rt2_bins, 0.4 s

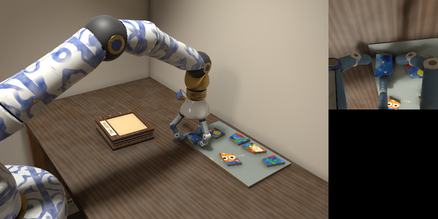R 662 63 14, 1 2 -100, 83 -56 0, 55, tips 0 -36 137, 30 18 137, -30 18 137. Base. Camera 67 -632 596, 50 73 -46, 83 -56 1

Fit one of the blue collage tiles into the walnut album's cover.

0 128 128 125 128 128 128 156 128 128 128 128 128 128 128 128 128 128 128 128
